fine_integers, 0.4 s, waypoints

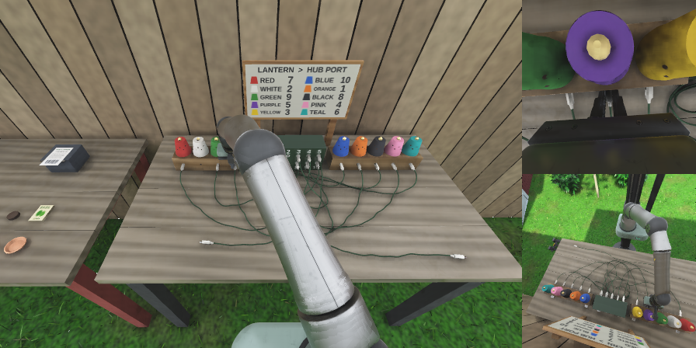R 702 258 48, 22 -1 -98, 1 -100 1, 12. Base. Head 0 46. Camera 11 150 704, 70 0 -72, 0 -100 0
70229,25785,4781,31153,128,3491,1170,0,0,0,1,7987

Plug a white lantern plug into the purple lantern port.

70094,25799,4758,31146,151,3812,36,6,10,-6,-1,7988
